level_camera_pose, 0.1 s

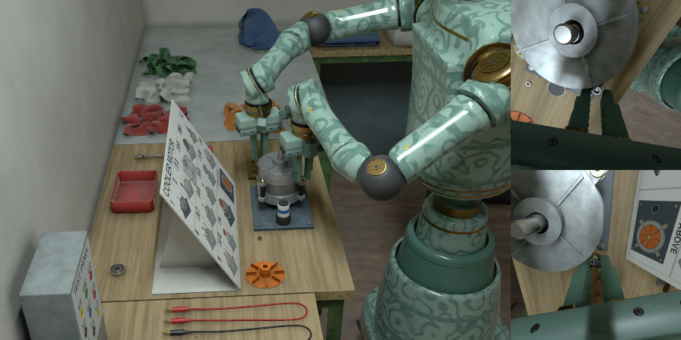R 4 827 1392, 1 100 -1, -95 1 -32, 14. L 110 827 1290, -1 100 1, 95 0 32, 14. Base. Camera 946, 0 53 85, 100 1 0
R501707598501600499405501468014 L528707572499600501595500532014 B500500500

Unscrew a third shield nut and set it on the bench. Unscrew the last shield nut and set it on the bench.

R501707598501600499407501464007 L527707572499600501594500535007
